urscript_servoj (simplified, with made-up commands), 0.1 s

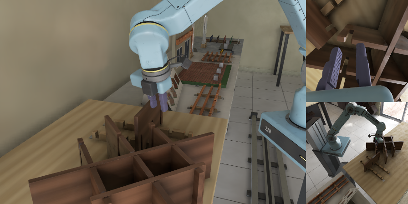R joints -18 38 -17 90 -19 77 -57, 573 40 206, -21 -16 -97, -61 79 0, 26. Torso joints 588. Base. Camera 720 646 482, -18 -90 -39, -98 20 0
servoj([-0.3173, 0.6708, -0.2983, 1.5728, -0.3362, 1.3464, -1.0007])
rq_move(165)
set_torso([0.588])
set_base([0.000, 0.000, 0.0000])

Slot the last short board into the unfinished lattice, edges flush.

servoj([-0.2305, 0.6451, -0.2869, 1.6421, -0.3655, 1.2501, -1.1283])
set_base([0.000, 0.000, 0.0003])
